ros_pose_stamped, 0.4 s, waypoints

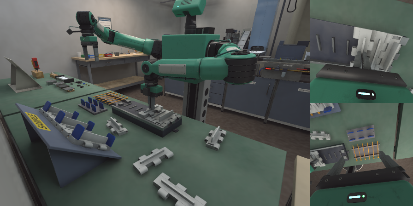R 576 -343 308, 0 0 -100, 0 -100 0, 110. L 488 54 81, -1 0 -100, 0 100 0, 5. Base. Camera 1035 563 409, -69 -62 -38, -66 75 0
right_pose: {position: {x: 0.5764, y: -0.3427, z: 0.3077}, orientation: {x: -1.000, y: 0.000, z: 0.001, w: 0.001}}
right_gripper: {position: 0.1100}
left_pose: {position: {x: 0.4884, y: 0.0543, z: 0.0811}, orientation: {x: -0.001, y: -1.000, z: -0.001, w: 0.004}}
left_gripper: {position: 0.0053}
base: {forward: 0.0000, left: 0.0000, turn_left: 0.000}

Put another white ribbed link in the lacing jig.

right_pose: {position: {x: 0.5764, y: -0.3429, z: 0.3076}, orientation: {x: -1.000, y: 0.000, z: 0.001, w: 0.000}}
left_pose: {position: {x: 0.4881, y: 0.0536, z: 0.0661}, orientation: {x: -0.001, y: -1.000, z: -0.001, w: 0.004}}
left_gripper: {position: 0.0003}
